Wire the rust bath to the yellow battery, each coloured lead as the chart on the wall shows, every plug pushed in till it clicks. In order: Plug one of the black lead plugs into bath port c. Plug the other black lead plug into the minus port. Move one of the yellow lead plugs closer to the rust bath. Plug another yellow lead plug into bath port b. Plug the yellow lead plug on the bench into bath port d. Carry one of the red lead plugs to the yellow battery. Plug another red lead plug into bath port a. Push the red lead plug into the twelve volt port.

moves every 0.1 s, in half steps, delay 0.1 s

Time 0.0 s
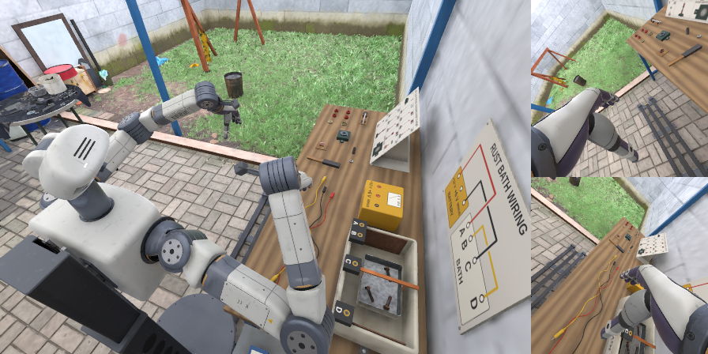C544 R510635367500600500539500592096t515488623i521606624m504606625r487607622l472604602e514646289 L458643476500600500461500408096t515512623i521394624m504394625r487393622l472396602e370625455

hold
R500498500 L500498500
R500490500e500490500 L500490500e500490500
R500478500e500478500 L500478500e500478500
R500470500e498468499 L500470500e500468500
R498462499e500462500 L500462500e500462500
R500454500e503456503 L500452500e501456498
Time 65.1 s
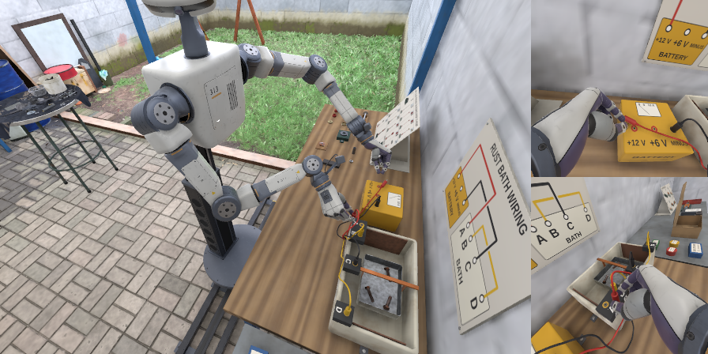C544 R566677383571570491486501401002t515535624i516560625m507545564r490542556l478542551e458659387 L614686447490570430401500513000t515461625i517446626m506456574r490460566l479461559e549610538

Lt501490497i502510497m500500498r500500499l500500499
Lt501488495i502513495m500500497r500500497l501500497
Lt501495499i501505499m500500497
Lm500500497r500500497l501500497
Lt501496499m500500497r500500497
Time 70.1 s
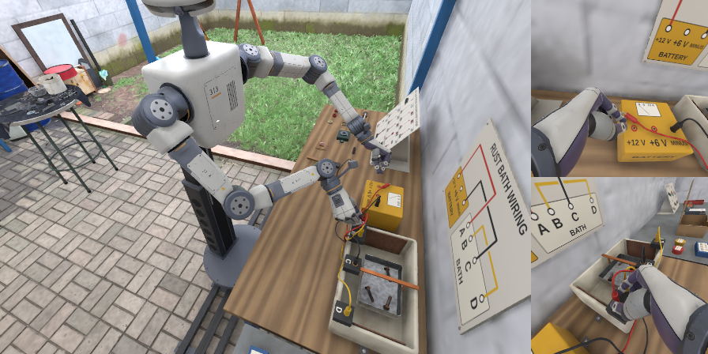C544 R575683382568573491486501401002t515535624i516559625m507545564r490543557l478542551e470650380 L614686447490570430401500513000t515461624i518450625m506456572r490460564l478460558e549610538

Rt500514495i502487495
R500504500t501521492i503480491
R500506500t502526489i504475488
R501510503
R501516503t502526489r500500499 Lt500497498
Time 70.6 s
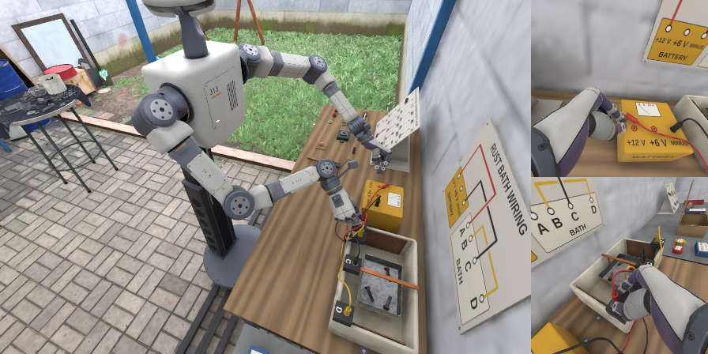C544 R575683382568573491486501401001t516536624i517558625m507545563r490543557l478542551e470650381 L614686447490570430401500513000t515461624i518450625m506456572r490460564l478460558e549610538

R501518503
R501518503 Li500499500l501500499
R499522502 Lt500495498i500500499m500500499r500499499
R499526502 Lm500500498r500499498l500500498
R500526500 Lm500500497r500500497l500500498
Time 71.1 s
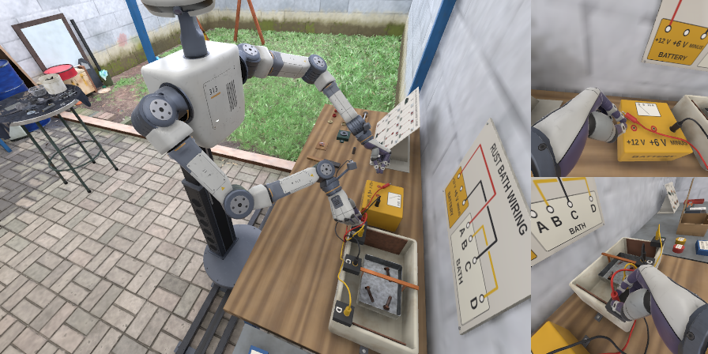C544 R575685383569572491486500401000t516536624i518558625m507545563r490543556l478542551e470651381 L614685447490570430401500513000t514462623i518451625m506456572r490459564l479460558e549610538

R502528501 Lr500500498l500500498
Lm500500498r500500498
R501520503
Li500499500
hold
Rt501523490i502477489 Lt500496499i501499500
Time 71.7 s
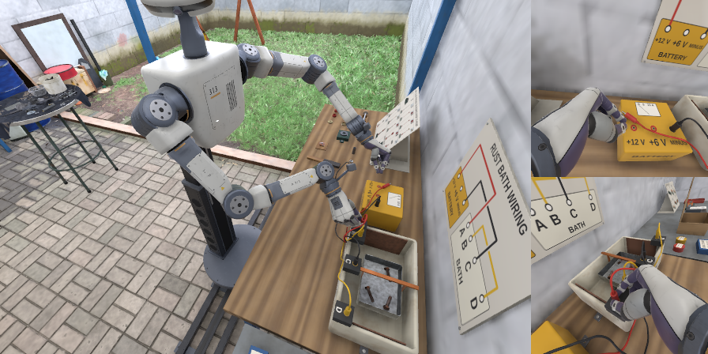C544 R575686382569572491486500401000t517537624i518559625m507545563r490543556l478542551e470651382 L614685447490570430401500513000t514461623i518451625m506456568r490459561l479460555e549610538

R501518503t500511496i500489496 L503500497505502498500t500499499i500496500m500500501r500500501
R499514502t500499500i500501500 L504498495511506493500t500508500i499487502m500500503r500500502l500500502
R500508500t500497500i500502500 L505494493517510489500t500515500i499479502m500500505r499499504l500501503
R503498499t499495500i500503500 L504488491523512485500t500515501i497479501m500500505
R503492499 L502486488526514482500t500509500i498488498r500500502l500501502
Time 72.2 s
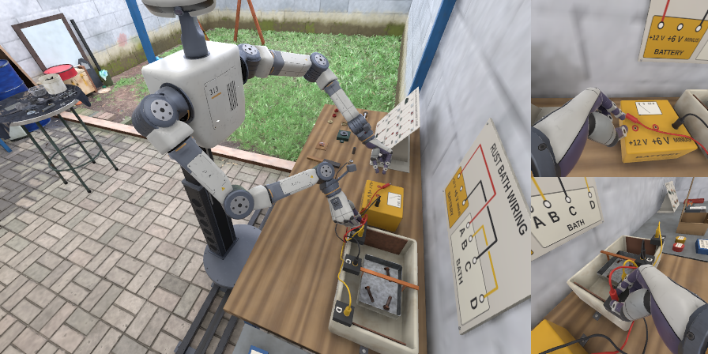C544 R575687382568573491486501401003t517535624i518561625m507545563r490543556l478542551e469651382 L614685446491577437402504519009t514471624i517438628m506456572r490459564l479461558e551608537

R500492500 L500488489529514481500t500503500r500501501l500500502
Rt499497500i499501500m500499505r500499502l500500502 L498488489528514483500r500501501
Rt499497501i499501500m500499506r500498506l501498505 L500488487526514482500t500499500i499500500r500501501
R497498501i498501500m499500506r500499504l500499503 L501490485527514480500
R496494500m499500506r500499503l501498505 L501492485529514481500
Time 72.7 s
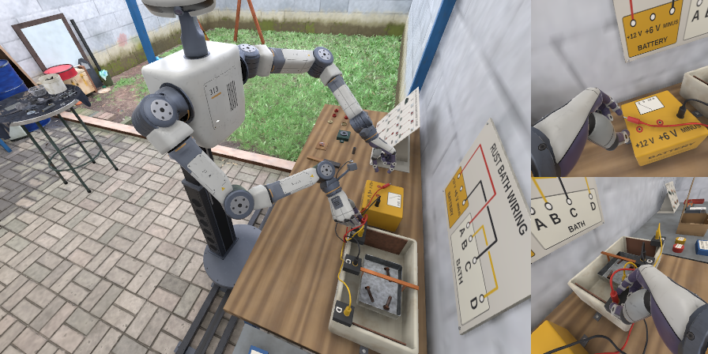C544 R575685383568573491486501401010t516529624i516564625m507544568r490541560l478540555e469651381 L615682443501593462408516536018t514476624i515430626m506456574r490460566l478461560e555600532

R489488500t499500500i499501500m500500502r500498504l500499504 L500492487528514483500
R482482502t499500500m500500502 L499492487528514483500t501499501e514476473
R478480502m500500502 L499494487528514483500
R476478502t500497500i500503500r500500502e485502482 L499494485526514482500
R470480495500494500500t500487500i500513500m500500502l501500501 L499498487527516480500
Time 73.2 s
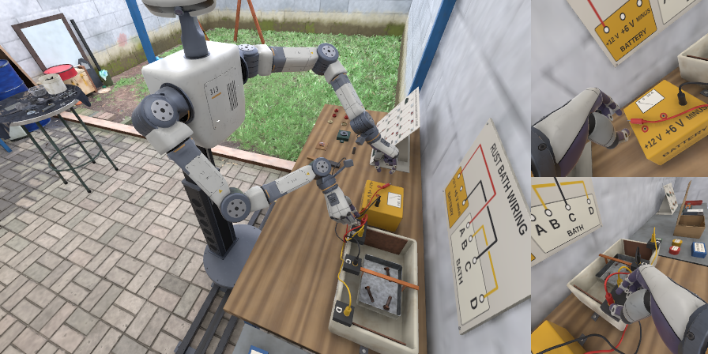C544 R570681383568573491486501401011t515528624i515565625m506543573r490539565l478539559e466652379 L615680440514598486417519552016t515475625i515430626m506456574r490460566l478461560e558595525

R458482486498488499500m500500502r500501501 L500500487529514481500
R446486480500482500500r500501501 L500500487528514483500
R440486478501480498500 L497500486528514483500
R441486476501478498500 L499500487527514480500
R441488476500478500500e430494435 L499502487526514482500e510490463
